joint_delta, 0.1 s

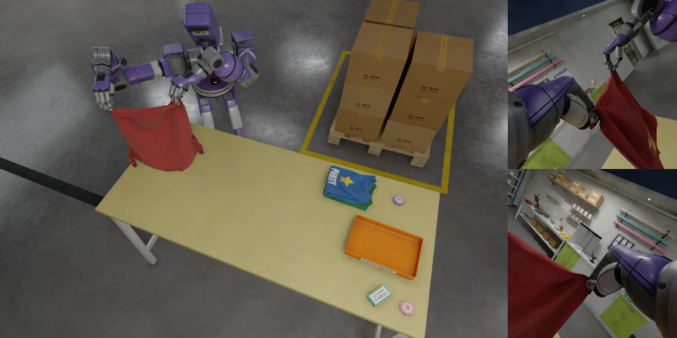R joints 129 75 -47 91 71 -83 16, 509 -470 537, 46 -7 -88, 88 -12 47, 0, tips 18 46 122, 16 59 126, 4 51 123, -12 50 122. L joints 126 -8 -35 57 75 -75 -9, 543 -203 537, 15 -44 -88, -29 83 -47, 0, tips 15 -43 122, 17 -58 125, 4 -55 125, -13 -51 122. Torso joints 420. Base. Camera 1635 -107 1432, -59 11 -80, 25 97 -5

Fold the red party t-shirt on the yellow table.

R498487500490504506492500t501523487i503478491m501495498r500500500 L493524481551499501544500t504474487i502520492m501509496r500499500 B500500500
